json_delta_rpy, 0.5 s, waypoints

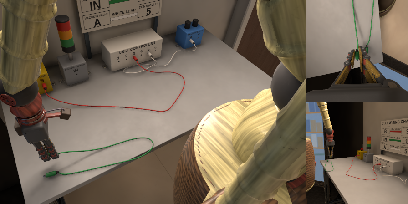R 413 428 67, 0 0 -100, -98 21 0, 13. Base. Camera -58 388 729, 56 -39 -73, -51 -86 7

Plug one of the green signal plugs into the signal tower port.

{"arm": {"position": {"x": 100.1, "y": -87.2, "z": 22.8}, "rotation": {"roll": 1.9, "pitch": 7.2, "yaw": -31.1}, "grip": 0.00}, "base": {"forward": -0.1, "left": 0.1, "turn_left": 0.0}}
